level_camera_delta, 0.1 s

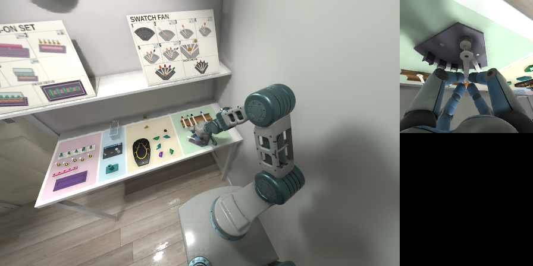R -25 669 556, -43 77 47, -89 -45 -8, 15, tips 0 -19 157, 18 0 156, 0 16 155, -16 0 155. Base. Camera 726, 0 77 64, 100 0 0

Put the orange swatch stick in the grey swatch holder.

R500505501498500498498t500502499i497499499m500500500r500500500 B500500500
